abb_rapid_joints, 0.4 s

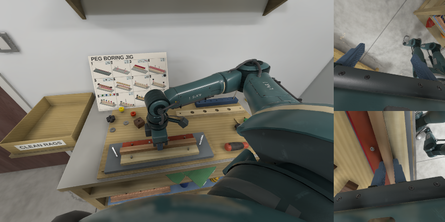R joints 83 55 -96 128 -101 84 10, 346 -194 68, 0 0 -100, -89 45 0, 19. L joints 48 113 -33 108 110 -102 5, 271 514 289, 0 0 -100, 0 -100 0, 110. Torso joints 427. Base. Head -36 42. Camera 97 -49 502, 60 -44 -67, -59 -81 0
T_ROB_R: MoveAbsJ [82.6,55.1,-95.8,127.5,-100.7,83.5,10.0], vmax, fine, tool0;
T_ROB_R: g_MoveTo 19.2;
T_ROB_L: MoveAbsJ [48.1,113.0,-32.6,107.7,110.3,-101.8,4.6], vmax, fine, tool0;
T_ROB_L: g_MoveTo 110.0;
Set_torso [426.9];
Set_base [0.0,0.0,0.0];
Set_head [-35.9,41.9];

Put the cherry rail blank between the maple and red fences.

T_ROB_R: MoveAbsJ [81.8,55.3,-96.3,127.4,-101.6,82.9,9.9], vmax, fine, tool0;
T_ROB_R: g_MoveTo 0.0;
Set_base [-0.2,-0.1,0.0];
